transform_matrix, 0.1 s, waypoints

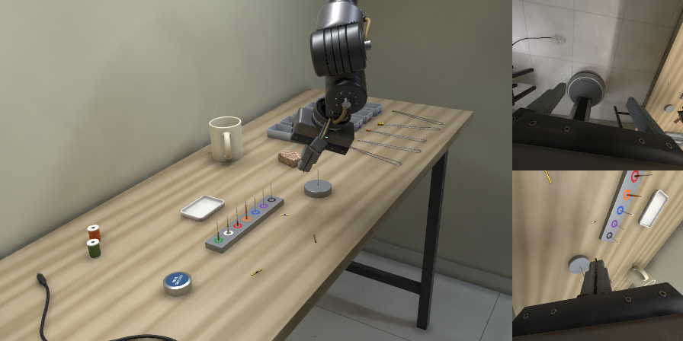R 397 -584 99, -10 -48 -87, 59 -73 34, 2. L 509 -53 367, 0 0 -100, 0 -100 0, 110. Camera 1218 -20 562, -69 -58 -43, -63 78 -5
right matrix: 0.802 0.588 -0.102 0.397 0.476 -0.734 -0.484 -0.584 -0.360 0.339 -0.869 0.099; gripper: 0.002
left matrix: 1.000 0.000 0.000 0.509 0.000 -1.000 0.002 -0.053 0.000 -0.002 -1.000 0.367; gripper: 0.110

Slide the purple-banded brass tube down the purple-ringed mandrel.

right matrix: 0.996 0.069 -0.049 0.411 0.023 -0.776 -0.631 -0.596 -0.081 0.627 -0.774 0.097; gripper: 0.000
left matrix: 1.000 0.000 -0.001 0.510 0.000 -1.000 0.002 -0.053 -0.001 -0.002 -1.000 0.366
